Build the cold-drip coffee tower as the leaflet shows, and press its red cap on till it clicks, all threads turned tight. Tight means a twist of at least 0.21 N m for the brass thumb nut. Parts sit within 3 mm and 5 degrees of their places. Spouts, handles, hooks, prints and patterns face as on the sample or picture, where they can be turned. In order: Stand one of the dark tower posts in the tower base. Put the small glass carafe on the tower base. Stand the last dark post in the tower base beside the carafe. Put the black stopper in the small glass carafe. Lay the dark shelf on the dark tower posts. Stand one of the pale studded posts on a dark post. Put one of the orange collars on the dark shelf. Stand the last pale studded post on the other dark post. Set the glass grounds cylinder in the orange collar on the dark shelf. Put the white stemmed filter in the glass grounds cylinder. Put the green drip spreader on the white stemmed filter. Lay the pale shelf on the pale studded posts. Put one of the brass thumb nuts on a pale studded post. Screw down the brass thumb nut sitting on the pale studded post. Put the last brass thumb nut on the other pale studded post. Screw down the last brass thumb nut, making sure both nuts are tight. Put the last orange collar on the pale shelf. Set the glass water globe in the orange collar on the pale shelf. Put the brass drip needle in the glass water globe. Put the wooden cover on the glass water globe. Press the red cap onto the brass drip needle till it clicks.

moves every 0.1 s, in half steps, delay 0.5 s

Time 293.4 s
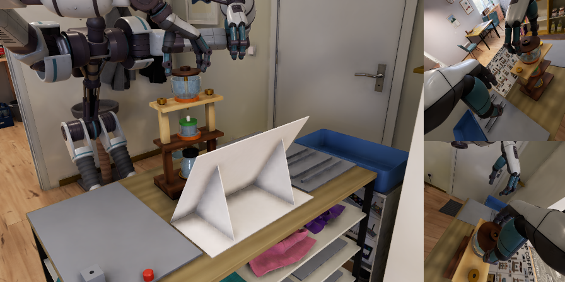C521 R478541517501600502585499552091t522502653i530614655m506613654e346485484 L518537561500600499482501598059t521482653i534402654m509402654e527537687

R498510498
R500512498
R500510496
hold
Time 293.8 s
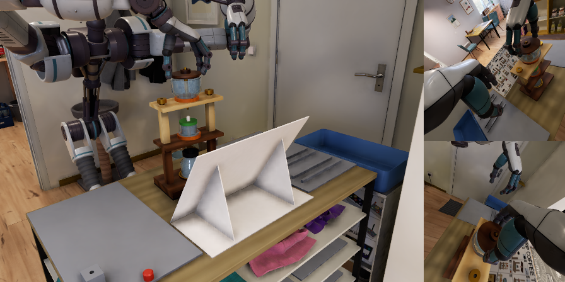C521 R478544517501600501585499552091t522502653i530614655m506613654e346486483 L518537561500600499482501598059t521482653i534402654m509402654e527537687

hold
R500502500500498500500t501513501m500494500
R500502500500496500500t500506500i499496500m500497500
Rt499500500i500501500m500501500
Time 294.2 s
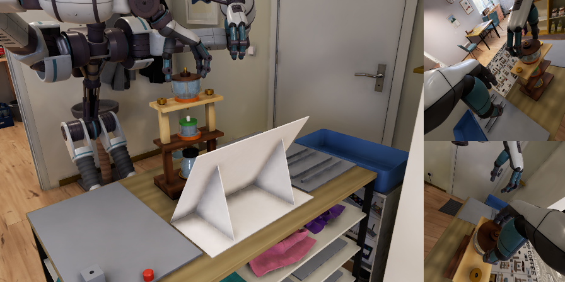C521 R478546516501600502585499552091t522502653i530614655m506613654e346487483 L518537561500600499482501598059t521482653i534402654m509402654e527537687

Rt499500500
Rt500499500i500501500m500501500
R500496500i500501500m500501500
R500478500500502500500t500498500i500502500m500502500
R500456496500504500500t499500500i499499500m500498500
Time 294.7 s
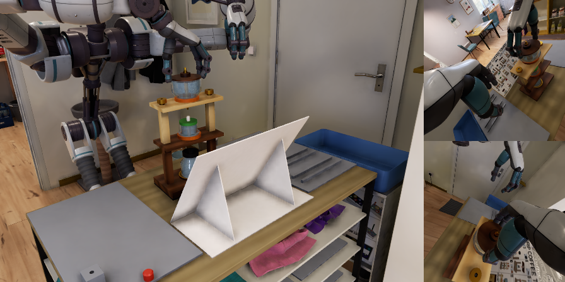C521 R478546516501600501585498553092t522502653i530614655m506613654e346487482 L518537561500600499482501598059t521482653i534402654m509402654e527537687

R498436478i499495500m500494500
R494430456500502500500i500491500m500491500
R488448424500504500500i500490500m500489500
R484474400500506500500i500490500m500489500e480504496
R482494386500510500500i500489500m500489500e482512492
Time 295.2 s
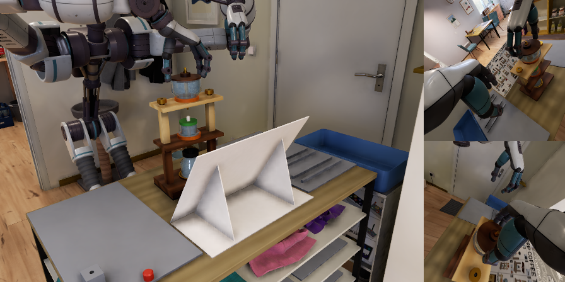C521 R478545516501600502585498553096t522500653i530617655m506615654e346487483 L518537561500600499482501598059t521482653i534402654m509402654e527537687

R484500386500510500500i500489500m500489500
R484506388500510500500i500489500m500489500
R484508390498510502500i500489500m500489500
R484512388498512502500i500494500m500495500
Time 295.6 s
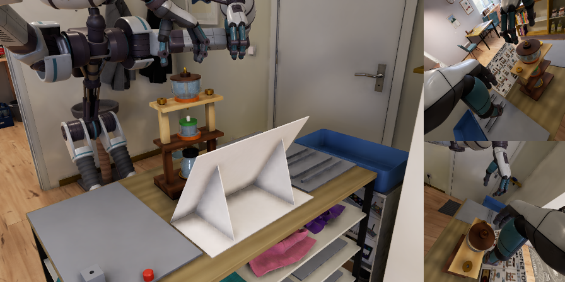C521 R477532507501600501586498551087t521500653i530608655m506606654e344484483 L518537561500600499482501598059t521482653i534402654m509402654e527537687

R484514388498512500500i500494500m500496500
R482516388498512500500t500504500i500497499m500499499
R482520390498512500500t500511500i500495498m500497499
R484528392498510500500t500503500i500499500m500499500
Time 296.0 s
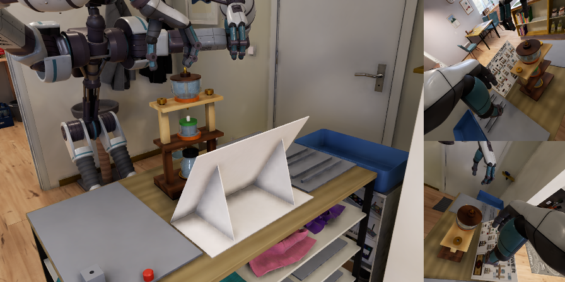C521 R473531483502600502589498545072t521500653i530594655m506592654e340489481 L518537561500600499482501598059t521482653i534402654m509402654e527537687

R486536394498510500500t500503500i500500501
R486546398498512500500t500504500
R486554402498512502500t500508500e522526496
R488566410498510502500t500510500
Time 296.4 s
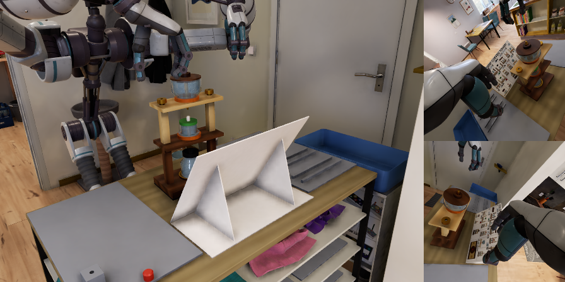C521 R469534457501600502593498536062t521503653i530585654m506585654e341495479 L518537561500600499482501598059t521482653i534402654m509402654e527537687

R490572418496510500500t500511500
R490586424496512500500t500511500
R490590432498512500500t500511500
R492598442498510500500t500507500
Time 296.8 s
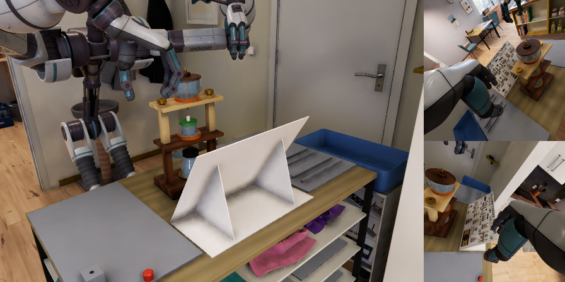C521 R466543435501600502596498529055t521509653i530584655m506584654e345502477 L518537561500600499482501598059t521482653i534402654m509402654e527537687

R494602450498510500500t500506500
R494606458498512500500t500501500i500499500
R496608464498512500500t500506499i500496499m500498500
R496610470498510500500t500502500i500500499m500500501
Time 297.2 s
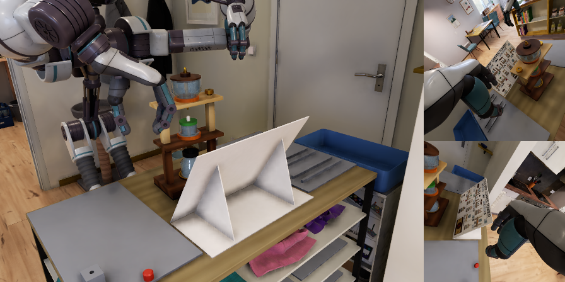C521 R463558417501600501598499521042t521522653i530584655m506584654e350511475 L518537561500600499482501598059t521482653i534402654m509402654e527537687

R496610478498510500500t500503500i500499500m500499500
R496612482498512500500i500502501m500501500
R498612486498510500500
R498610492498508500500i500501500
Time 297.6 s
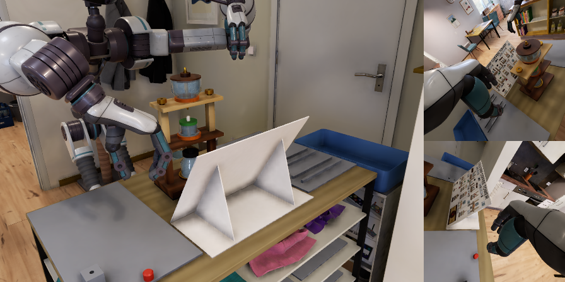C521 R462580407501600501599499513035t521528653i530584655m506584654e354523474 L518537561500600499482501598059t521482653i534402654m509402654e527537687

R500604494
R502584498
R502560500500502500500
R500530500
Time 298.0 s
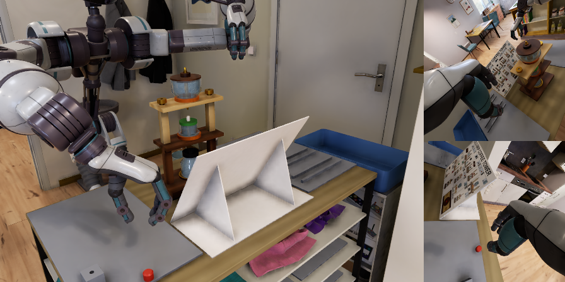C521 R461604402501600500600499505032t522532653i530583655m506584654e356535474 L518537561500600499482501598059t521482653i534402654m509402654e527537687

R498510500
hold
hold
hold
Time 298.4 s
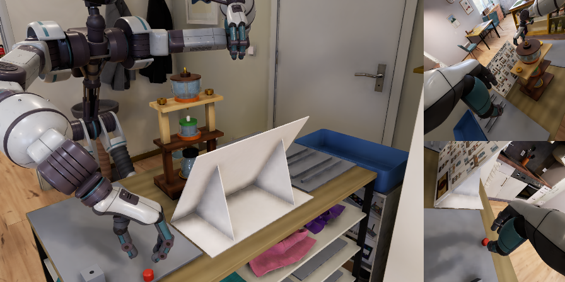C521 R461624401500600500600500503032t522532653i530584655m506584655e359546475 L518537561500600499482501598059t521482653i534402654m509402654e527537687

hold
R500520500e506504502
R500538500
R500544500
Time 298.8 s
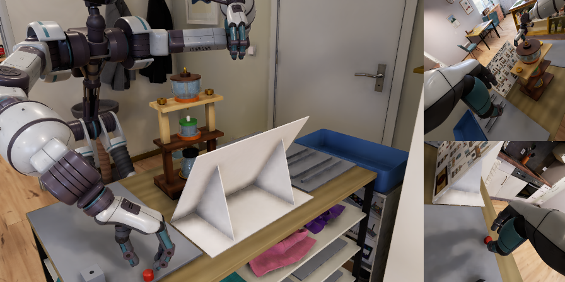C521 R461626401500600500600500502032t522532653i530584655m506584655e359546475 L518537561500600499482501598059t521482653i534402654m509402654e527537687

R502534500t500502500i500498500m500498500
R500522500498500500500t500505500i500495500m500495500
R500510500t500505500i500495500m500495500
Rt500505500i500495500m500495500
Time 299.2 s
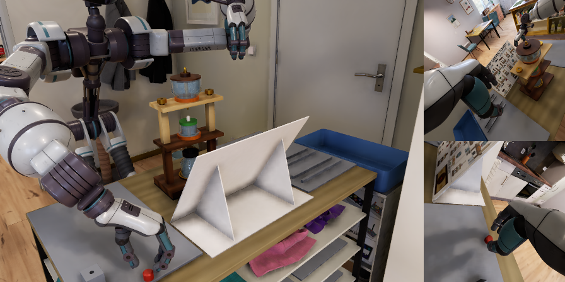C521 R461629401500600500600500502032t522532653i530584655m506584655e359547475 L518537561500600499482501598059t521482653i534402654m509402654e527537687

Rt500504500i500495500m500495500
R500502500t500504500i500495500m500495500
Rt500499500i500500499m500495500
Rm500495500
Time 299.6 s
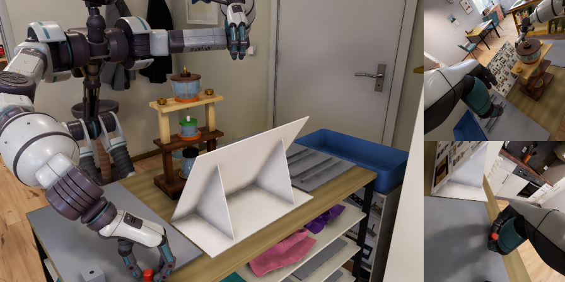C521 R461635401500600499600500502024t522536653i530580655m506580655e361551476 L518537561500600499482501598059t521482653i534402654m509402654e527537687

Rm500495500
Rm500498500
Rt500506499i500498500m500499499
Rt500511497i500496499
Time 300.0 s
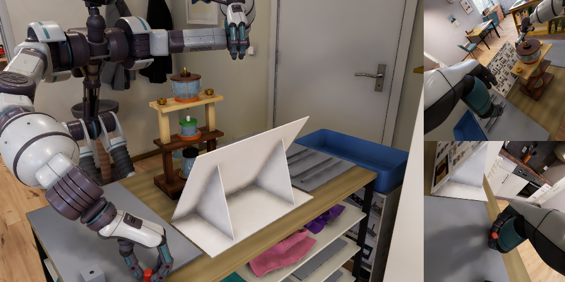C521 R461635401500600499600500502018t521538654i530577655m506574655e361551476 L518537561500600499482501598059t521482653i534402654m509402654e527537687

Rt500507498i500498500
R500500502t500506499i500497500m500498499
Rt500506499i500496499m500497499
Rt500507498
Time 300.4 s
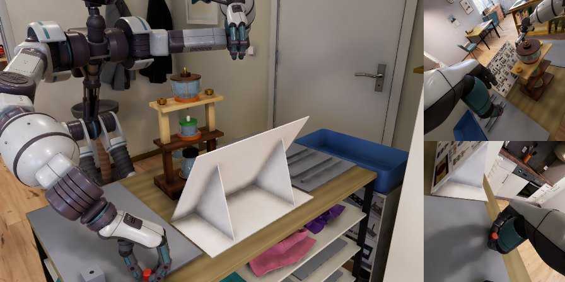C521 R461635401500600499600500502017t522537653i530577654m506571655e361551476 L518537561500600499482501598059t521482653i534402654m509402654e527537687

Rt501508498i500495498m501496498
hold
hold
R500484500
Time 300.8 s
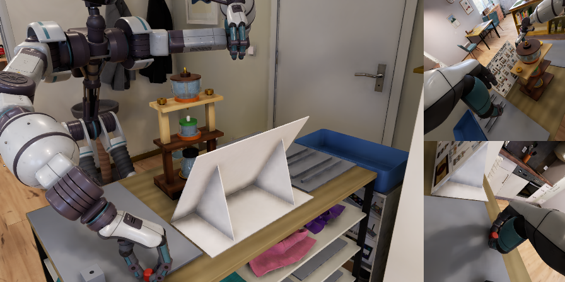C521 R461635401500600499600500502015t521539653i530577655m505572655e361551476 L518537561500600499482501598059t521482653i534402654m509402654e527537687

R500466502
R500436502
R502416506500498500500
R502398510500496500500
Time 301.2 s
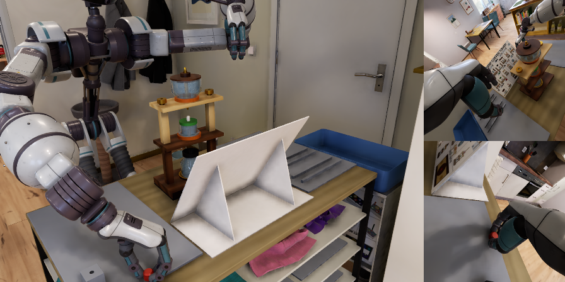C521 R461635401500600499600500502015t522539653i530577654m506572654e361551476 L518537561500600499482501598059t521482653i534402654m509402654e527537687

R502392516500492500500
R504390526502490500500t500510498i500494499m500496499
R504392534502490500500
R506396544502488500500t501511497i499493498
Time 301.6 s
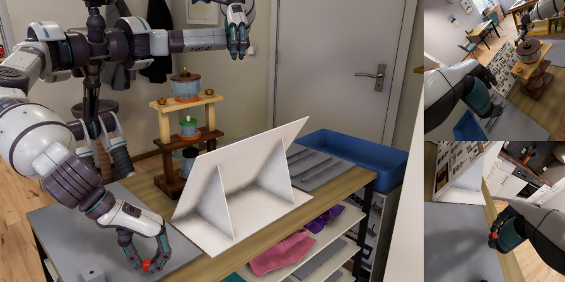C521 R461623402500600499600500502015t522539653i530577654m506572654e357543474 L518537561500600499482501598059t521482653i534402654m509402654e527537687

R508400552500488500500t501512497m500495498
R510406562502488500500e474438504
R510408568502488500500
R510414572502488500500
